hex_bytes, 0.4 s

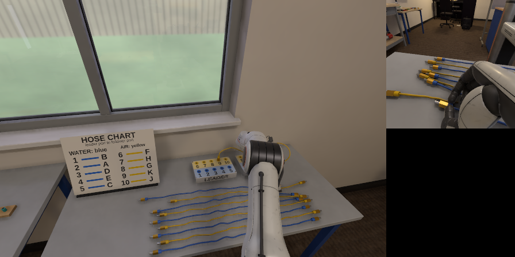R 434 768 602, 52 85 3, 6 0 -100, 0, tips 24 51 155, 26 79 158, 9 62 105, -14 57 94, -30 55 84. Base. Camera 775, 0 56 83, 100 0 0

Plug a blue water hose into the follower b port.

7FB8017F8800800800FFF8278F677082F71E75E8037FF7AA8017FF7BA8098127BE800800800
